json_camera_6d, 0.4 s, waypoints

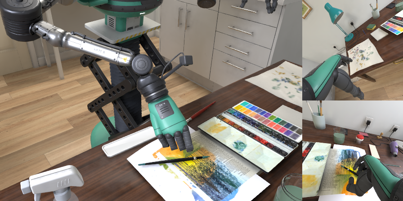R 86 108 676, 34 72 61, 26 55 -80, 13, tips 17 27 107, 17 67 108, 7 43 74, -10 40 66, -21 39 60. L 420 -373 1068, 0 84 55, -72 -38 58, 96, tips 15 12 123, 21 -106 124, 4 -106 125, -13 -107 122, -28 -104 102. Base. Camera 1270, 0 -84 -55
{"right": {"position": [0.086, 0.108, 0.676], "rotation": [0.906, -0.424, 0.000, 0.256, 0.548, -0.796], "gripper": 0.013, "thumb": [0.017, 0.027, 0.107], "index": [0.017, 0.067, 0.108], "middle": [0.007, 0.043, 0.074], "ring": [-0.010, 0.040, 0.066], "little": [-0.021, 0.039, 0.060]}, "left": {"position": [0.420, -0.373, 1.068], "rotation": [-0.692, 0.394, -0.605, -0.722, -0.380, 0.578], "gripper": 0.096, "thumb": [0.015, 0.012, 0.123], "index": [0.021, -0.106, 0.124], "middle": [0.004, -0.106, 0.125], "ring": [-0.013, -0.107, 0.122], "little": [-0.028, -0.104, 0.102]}, "base": [0.000, 0.000, 0.000]}

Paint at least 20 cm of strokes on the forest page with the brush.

{"right": {"position": [0.062, 0.124, 0.652], "rotation": [0.894, -0.436, -0.098, 0.177, 0.546, -0.819], "gripper": 0.014, "thumb": [0.017, 0.027, 0.107], "index": [0.017, 0.067, 0.108], "middle": [0.007, 0.044, 0.074], "ring": [-0.010, 0.040, 0.066], "little": [-0.021, 0.039, 0.059]}, "left": {"position": [0.420, -0.373, 1.068], "rotation": [-0.692, 0.394, -0.605, -0.722, -0.380, 0.578], "gripper": 0.096, "thumb": [0.015, 0.012, 0.123], "index": [0.021, -0.106, 0.124], "middle": [0.004, -0.106, 0.125], "ring": [-0.013, -0.107, 0.122], "little": [-0.028, -0.104, 0.102]}, "base": [0.000, 0.000, 0.000]}
